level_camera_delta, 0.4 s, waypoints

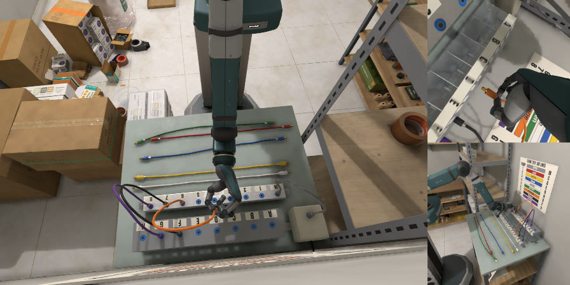R -22 664 103, -61 25 -75, 78 0 -63, 0, tips 18 37 106, 20 53 107, 6 44 63. Base. Camera 827, -3 90 44, 100 3 0

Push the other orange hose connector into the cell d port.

R498508448501500500500t501513493i501489493m500500500 B500500500
